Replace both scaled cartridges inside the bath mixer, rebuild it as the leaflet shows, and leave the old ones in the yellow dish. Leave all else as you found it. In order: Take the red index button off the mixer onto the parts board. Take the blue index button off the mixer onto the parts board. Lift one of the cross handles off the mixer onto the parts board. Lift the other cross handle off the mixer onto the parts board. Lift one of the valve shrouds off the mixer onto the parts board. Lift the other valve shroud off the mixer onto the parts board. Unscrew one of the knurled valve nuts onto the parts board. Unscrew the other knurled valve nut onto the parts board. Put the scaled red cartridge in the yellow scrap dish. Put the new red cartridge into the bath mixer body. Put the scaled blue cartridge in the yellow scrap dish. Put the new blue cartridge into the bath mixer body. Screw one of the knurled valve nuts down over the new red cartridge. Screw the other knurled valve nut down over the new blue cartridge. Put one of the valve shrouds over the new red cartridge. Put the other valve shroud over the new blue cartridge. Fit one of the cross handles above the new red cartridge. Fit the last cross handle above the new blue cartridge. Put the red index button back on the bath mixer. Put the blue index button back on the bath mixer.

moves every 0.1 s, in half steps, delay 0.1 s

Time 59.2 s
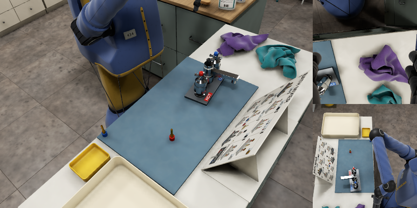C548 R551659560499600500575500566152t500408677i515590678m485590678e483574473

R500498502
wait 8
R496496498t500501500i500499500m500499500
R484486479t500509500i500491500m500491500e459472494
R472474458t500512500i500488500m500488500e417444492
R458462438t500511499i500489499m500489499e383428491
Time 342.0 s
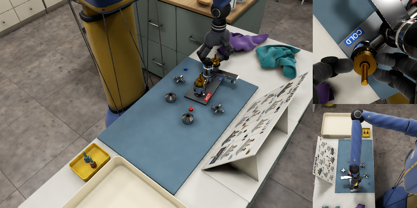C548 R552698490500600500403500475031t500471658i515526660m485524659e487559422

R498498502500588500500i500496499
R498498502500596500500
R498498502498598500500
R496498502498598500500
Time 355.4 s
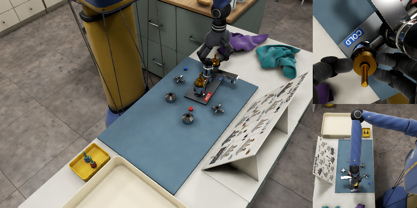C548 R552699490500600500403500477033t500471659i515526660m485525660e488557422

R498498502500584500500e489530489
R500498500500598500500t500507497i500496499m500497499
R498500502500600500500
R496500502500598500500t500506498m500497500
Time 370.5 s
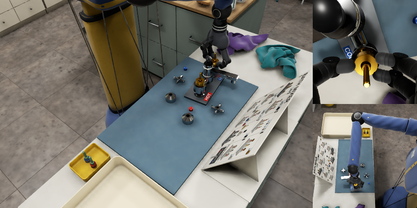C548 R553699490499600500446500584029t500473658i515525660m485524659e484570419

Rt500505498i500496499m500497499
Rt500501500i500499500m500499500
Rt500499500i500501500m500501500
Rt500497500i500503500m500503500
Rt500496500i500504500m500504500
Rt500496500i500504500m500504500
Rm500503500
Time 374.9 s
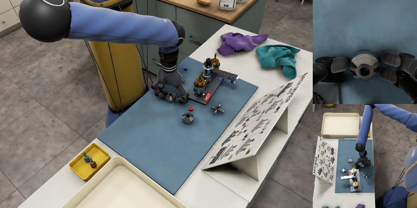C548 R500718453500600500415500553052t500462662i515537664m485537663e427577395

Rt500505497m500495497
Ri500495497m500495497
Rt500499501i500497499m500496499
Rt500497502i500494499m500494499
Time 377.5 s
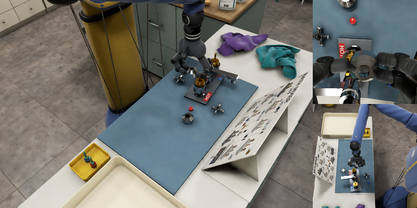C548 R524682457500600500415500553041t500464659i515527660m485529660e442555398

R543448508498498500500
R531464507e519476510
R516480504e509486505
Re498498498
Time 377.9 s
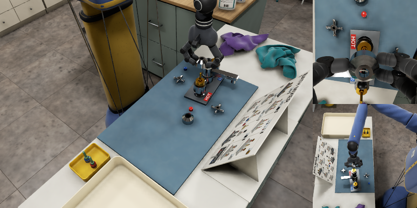C548 R533673458500600499415500552041t500464659i515527660m485529660e449548402

hold
hold
R496518502
R494540503500500500500
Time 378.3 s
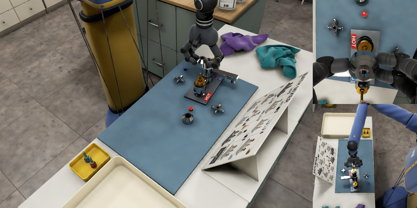C548 R533673458500600500415500552041t500464659i515527660m485529660e449547402

R496556502
R498560502
R498556504e504540498
R500546504i500497498m500496498e504530500
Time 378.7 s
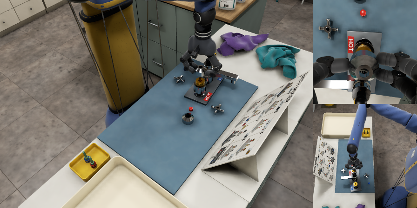C548 R532686458499600500415499552041t500464659i515527660m485529660e450556401

R500534504e502524498
R498522504
R500506502500502498500
R498504504
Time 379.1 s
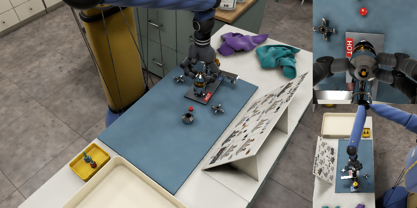C548 R532693458500600500415500552041t500464659i515527659m485528659e452560401

hold
hold
R500498504
R500502504
R500506504
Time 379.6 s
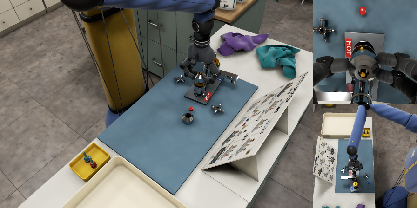C548 R532693458500600500415500553041t500464659i515527659m485528659e451561401

R500506502
R500504502
R500504502
R500504504
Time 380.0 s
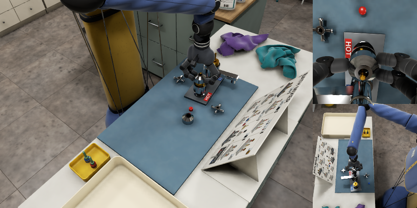C548 R532695458500600500415500553041t500464659i515527659m485528659e451562401

R500502504
R500502504
R500504502
R500504502
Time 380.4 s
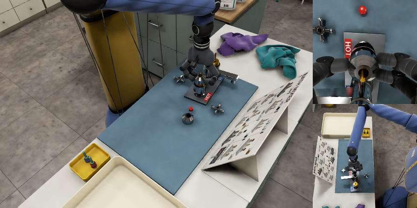C548 R532696458500600500415500553041t500464659i515527659m485528659e452564401

R500506502
R500508504
R498510504
R498508502
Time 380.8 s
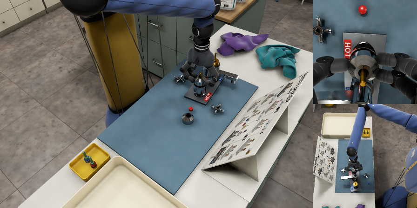C548 R532698458500600500415500553041t500464659i515527659m485528659e452565401

R500506502
R500504502
R498504504
R498504502
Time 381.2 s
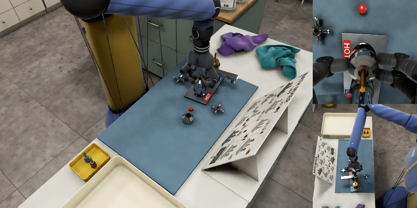C548 R532700458500600500415500553041t500464659i515527659m485528659e452566401

R500504502
R500496502
hold
hold
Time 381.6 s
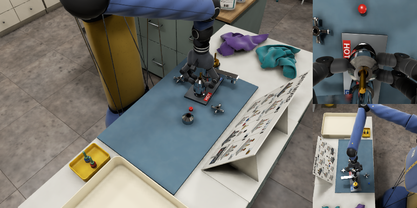C548 R532700458500600500415500553041t500464659i515527658m485528659e452566401

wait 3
Rt500502500i500499500m500498500
Rt500501500i500499500m500499500
Rt500499501i500501500m500501500
Rt500499502i500502500m500502500
hold
Rt500500501
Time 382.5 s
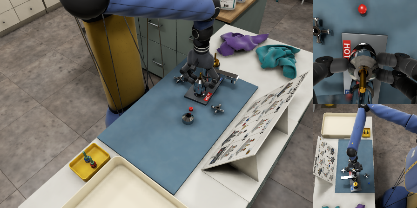C548 R532700458500600500415500553044t500462661i515528659m485529659e452566401

R500490504
R500474504
R500456502t500496505i500503500m500503500
R500444502t500497505
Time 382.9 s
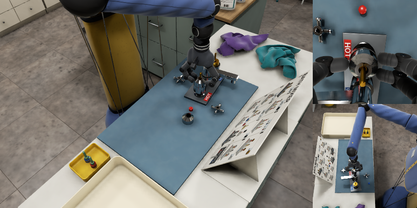C548 R532696458500600500415500553045t500462661i515529659m485530659e452565401

R495446490500498502500t500499501i500507504m500506504
R484464463t500503497
R474490442e450488485
R469516429t500501497e446502483
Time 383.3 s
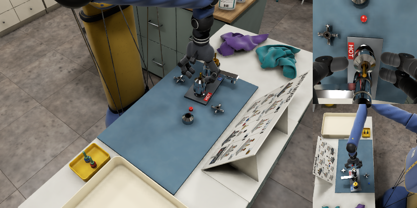C548 R529688450500600500415500552051t500462663i515536663m485536663e444558399

R469532427i500501501
R469538431498500500500t500500499i500501501
R472538438t500500501
R477528446
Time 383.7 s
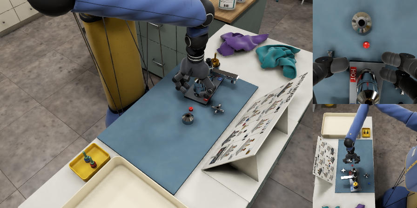C548 R523695436499600500415499552052t500462661i515537664m485536663e436560396

R480524454
R482520461
R485518467
R488514475
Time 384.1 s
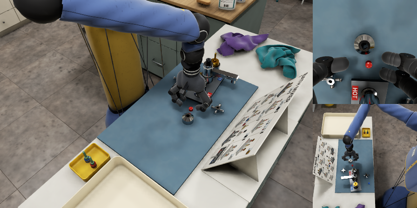C548 R519700425499600500415499552052t500462662i515537664m485536663e429563395

R493508485
R495502494
R498498500
hold
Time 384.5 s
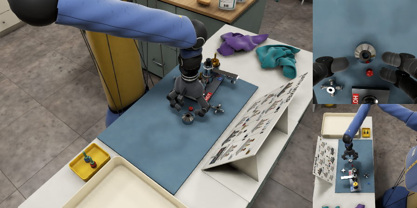C548 R518703422500600500415500552052t500462662i515537664m485536663e427565394

hold
R500522504
R498546504
R498558504
R500552502
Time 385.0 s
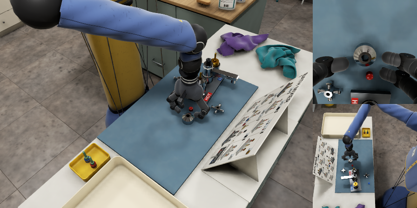C548 R518708422499600500415499552052t500462662i515537664m485536663e428568395

R500542504
R500526504
R500510504
hold
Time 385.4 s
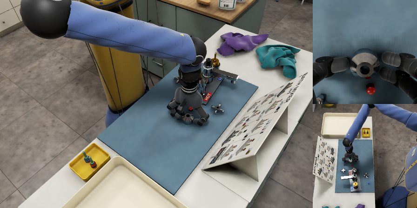C548 R518718422499600500415499552052t500462662i515537664m485536663e429575395

hold
R500500502t500504497i500496497m500496497
Rt500505497i500495497m500495497
hold
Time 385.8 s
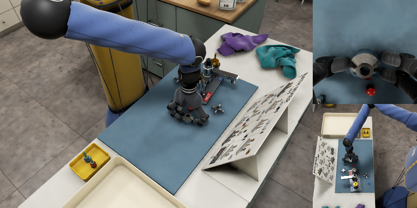C548 R518718422500600500415500552051t500463662i515536663m485536663e429575395

Rt500497501i500497499m500497499
Ri500494499m500494499
hold
Ri500494500m500495500
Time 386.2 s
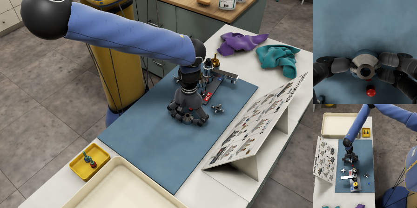C548 R518718422500600500415500552045t500463660i515531661m485531660e429575395

Ri500495500m500495500
Rt500503498i500500499m500500499
R500496504500502500500t500505498i500499499m500499499
Rt500507497
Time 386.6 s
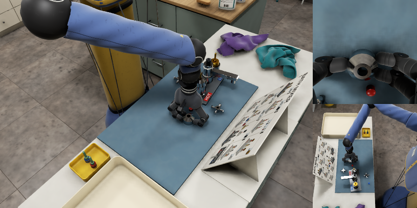C548 R518718422500600500415500552042t500462661i515526661m485526660e429575395

Rt500505498i500497499m500497499
R500498502
hold
hold
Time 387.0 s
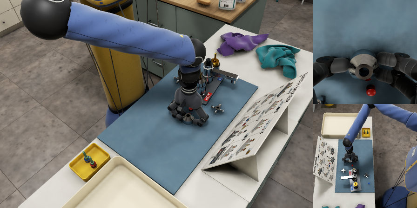C548 R518718422500600500415500553041t500464659i515528660m485528660e429575395

hold
R505472512e504482500
R510446521
R520428536
R525426552
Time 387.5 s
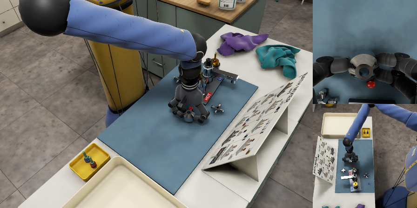C548 R519713424500600500415500553041t500464659i515528660m485528660e429571395

R532422559
R534426561e541462506
R536426563
R534426567
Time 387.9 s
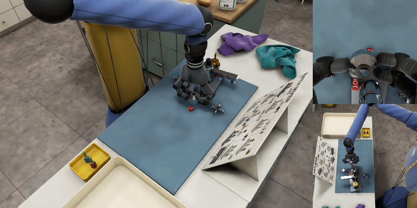C548 R526695437500600499415500553041t500464659i515528660m485528660e438561397

R535428569
R537436571
R541446576e560474520
R544454580e567476524
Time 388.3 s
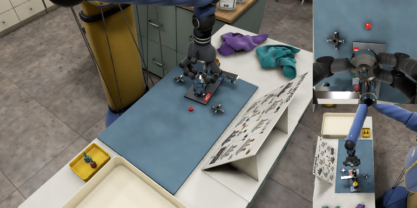C548 R532682450500600499415500553041t500464659i515528660m485528660e446556399

R546466586500498500500e577464533
R547476590e584456540
R547482590e580474543
R546484586e572492539
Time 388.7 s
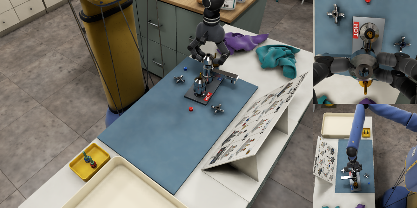C548 R541675468500600499415500552041t500464659i515528660m485528660e463547407

R540490579t500503499i500496498m500496498e563504534
R536488567e553504531
R527494554e540508524
R518498539e526508518
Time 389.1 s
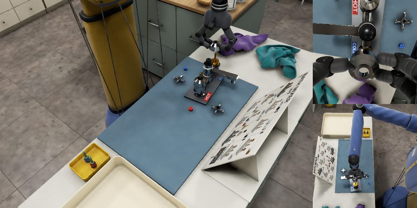C548 R550672485500600499415500552041t500464660i515527660m485527659e478546416

R510494519
hold
hold
hold
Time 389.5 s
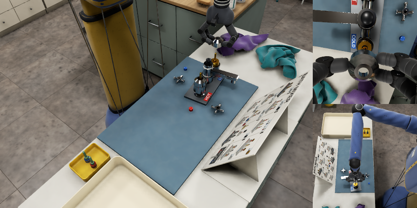C548 R552672490500600499415500552041t500464660i515527660m485527659e482546419

R498520504
R496542504
R496558504
R498562502
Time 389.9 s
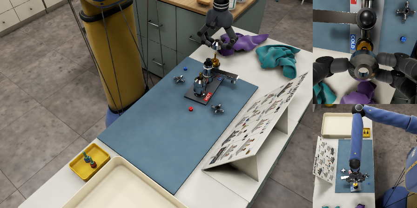C548 R552677490500600500415500552041t500464660i515527660m485527659e482550419

R500556502
R498546504
R498534504
R498522504e500514500
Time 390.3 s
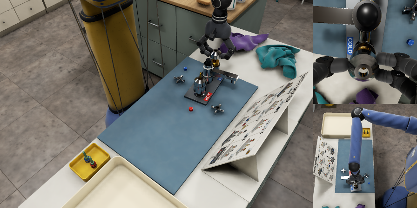C548 R552689490499600500415500552041t500464660i515527660m485527659e484559419

R500508502
hold
hold
hold
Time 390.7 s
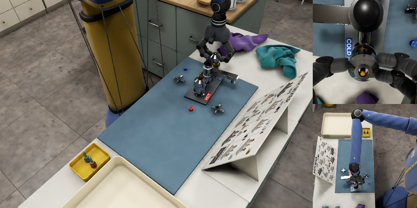C548 R552692490500600500415500552041t500464660i515527660m485527659e484560419

hold
hold
R500502502
R500506502
R500506502
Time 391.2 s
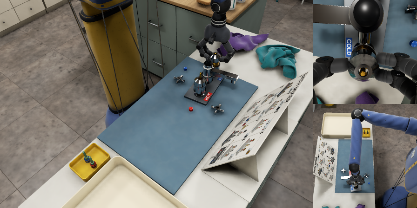C548 R552693490500600500415500552041t500464660i515527660m485527659e484561419

R500504504
R500504504
R500504504
R500504502
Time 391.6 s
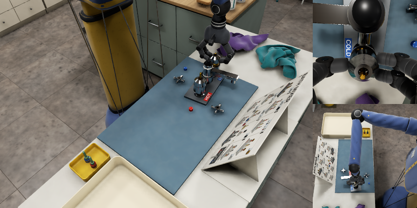C548 R552695490500600500415500552041t500464660i515527660m485527659e485562419

R500504502
R500504502
R500502504
R500504504
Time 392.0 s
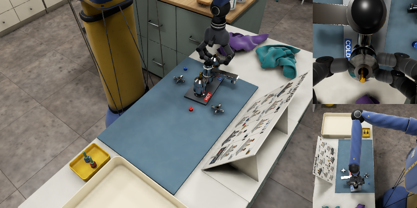C548 R552696490500600500415500552041t500464660i515527660m485527659e485563419

R500508504
R500510502
R500508502
R500508504
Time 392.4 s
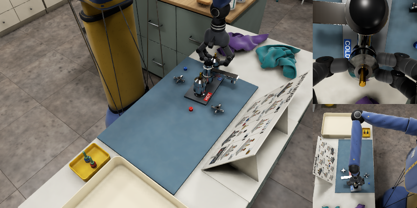C548 R552698490500600500415500552041t500464660i515527660m485527659e485565419

R500506504
R500504502
R500504502
R500504502
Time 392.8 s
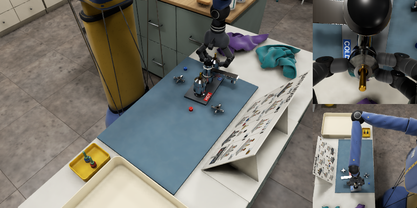C548 R552700490500600500415500552041t500463660i515527659m485527659e485566420

R500506502
R500498502
hold
hold
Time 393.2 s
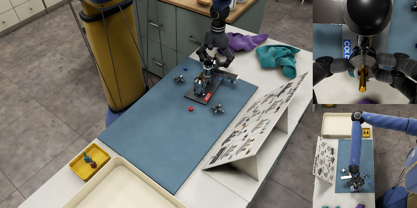C548 R552700490500600500415500552041t500463659i515527659m485527659e485566420

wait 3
Rt500502500i500498500m500498500
Rt500500499i500499500m500499500
Rt500499502i500502500m500502500
Rt500498504i500502500m500502500
hold
hold
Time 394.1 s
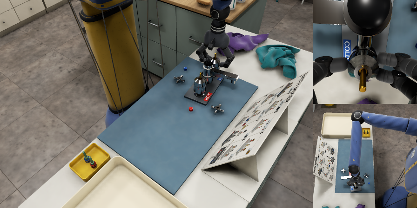C548 R552700490500600500415500552045t500461662i515529660m485529659e485566420

R500488502t500501499
R500470504t500503496
R500454502t500503495i500505500m500504500
R498444502500496500500t500502497
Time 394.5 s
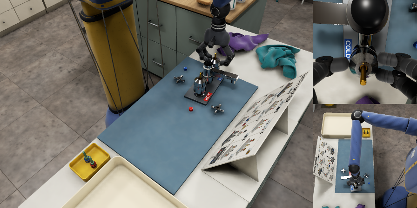C548 R552696490500600500415500552044t500463661i515529660m485529659e485564419

R497436492500490500500m500504500
R498430480500484500500
R499428464500478502500e468440485
R497428448500474502500e460438482
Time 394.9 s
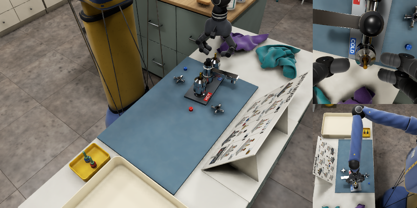C548 R551682486501600500410501544047t500464659i515534660m485533659e481555417

R495444430500472502500e449450475
R492470412500472500500e443470471
R489502405500472500500e445492473
R491522404500470500500e454504476
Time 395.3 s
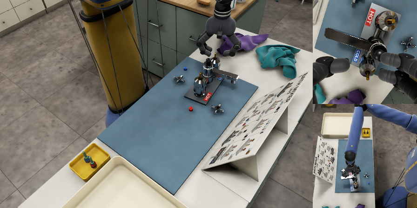C548 R550673469500600500403500524047t500464659i515534660m485534659e471544412

R492538412500470502500
R494548420500472500500
R493556430498474500500
R495558442498476498500
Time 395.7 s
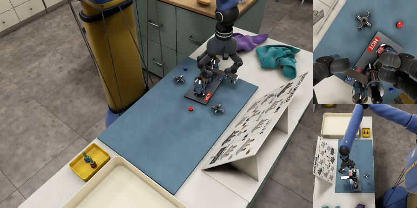C548 R549683450499600501400499502047t500464659i515534660m485534659e463546408

R494556454498478498500
R494554460498480498500
R497546466498482500500
R497538470500486500500e502520498
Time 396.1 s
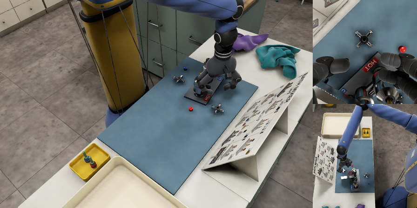C548 R548695439500600501401500486047t500464659i515534660m485534659e460553406

R498530476500488498500
R498522482498490498500
R497518490498494500500
hold
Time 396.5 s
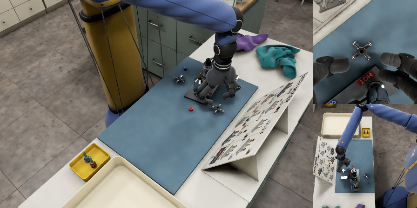C548 R548702434499600501403500477047t500464659i515534660m485534659e461556405

hold
hold
hold
R500522500
R500548500
